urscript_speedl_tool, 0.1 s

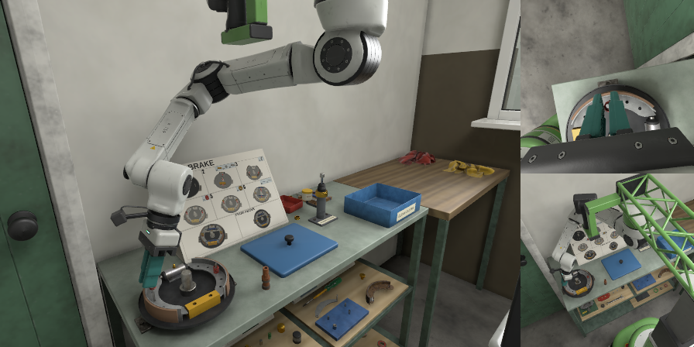R -256 405 557, -28 93 -23, -63 0 78, 12. Base. Camera 1313, -1 29 96, 100 3 0

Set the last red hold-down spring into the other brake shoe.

speedl(in_tool([0.004, 0.005, 0.012, 0.00, 0.00, 0.00]), a=5)
rq_move(254)
set_base([0.000, 0.000, 0.00])
